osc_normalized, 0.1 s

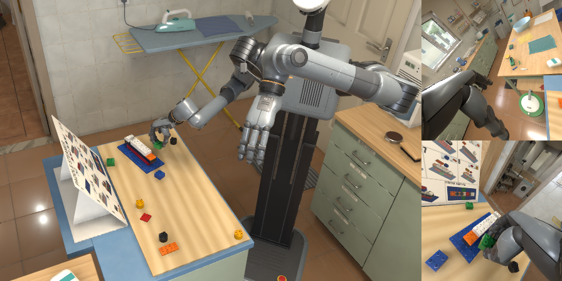R 208 -510 113, 11 -3 -99, -17 -99 1, 25, tips 16 26 123, 25 67 124, 6 68 125, -13 42 57. L 592 -44 538, 0 0 -100, -100 0 0, 96, tips 17 13 122, 29 -106 123, 6 -107 125, -18 -107 121. Camera 1415 114 1191, -75 -25 -62, -35 93 5

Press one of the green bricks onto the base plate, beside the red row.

[-0.056, -0.090, -0.043, 0.003, 0.004, -0.107, 0.78, 0.000, 0.000, 0.000, 0.000, 0.000, 0.000, 0.000, 0.000, 0.000, 0.000, 0.000, 0.000, 0.000, 0.000, 0.000, 0.000, 0.000, 0.000, -1.00, 0.000, 0.000, 0.000, 0.000, 0.000, 0.000, 0.000, 0.000, 0.000, 0.000, 0.000, 0.000]
